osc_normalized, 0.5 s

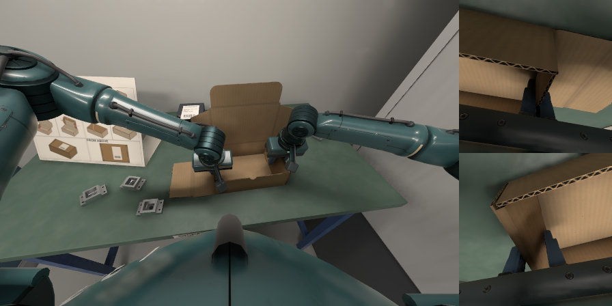R 471 -165 36, 26 4 -97, -9 100 1, 28. L 437 53 23, 36 5 -93, -11 99 1, 2. Base. Head 0 46. Camera 110 0 446, 70 0 -72, 0 -100 0

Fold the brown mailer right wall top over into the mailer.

[0.006, -0.002, -0.001, 0.009, -0.084, 0.045, 0.63, 0.000, 0.000, 0.000, 0.000, 0.000, 0.000, 1.00, 0.000, 0.000, 0.000, 0.000, 0.000]
